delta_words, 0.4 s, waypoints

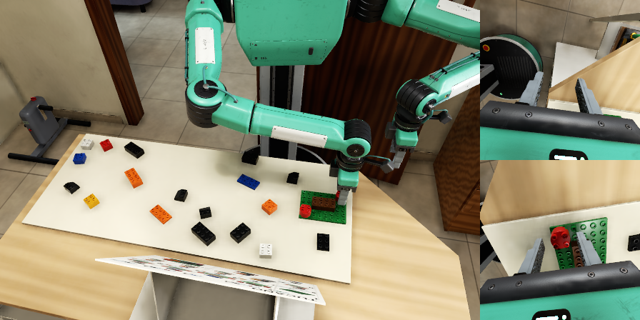R 246 830 634, 0 100 0, -20 0 -98, 52. L 407 786 725, 0 100 -1, -20 -1 -98, 52. Base. Camera 877, -4 73 68, 100 5 0

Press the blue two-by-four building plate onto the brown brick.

R left 21 up 23 away 7 tipaway 0 L left 7 down 1 tipaway 0 B500500500
